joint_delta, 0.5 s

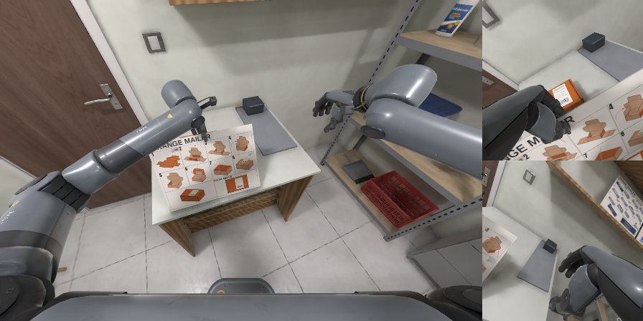R joints 24 89 -20 131 58 -54 48, 567 -265 1175, 20 4 -98, 96 18 21, 50, tips 16 14 124, 27 80 125, 6 80 125, -16 80 121. L joints 47 47 -44 104 47 -87 75, 624 144 1054, -16 -23 -96, -92 -31 23, 0, tips 17 -39 123, 24 -53 125, 6 -53 124, -13 -54 120. Torso joints 748. Base. Head 0 50. Camera 125 -1 1499, 64 0 -76, 0 -100 0

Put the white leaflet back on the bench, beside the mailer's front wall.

R500500500500501500500545t500477499i502520501m500523500r498523500 L497499497500495502503506t500505500i500496500m500495500r500495500 B500500500 E499500
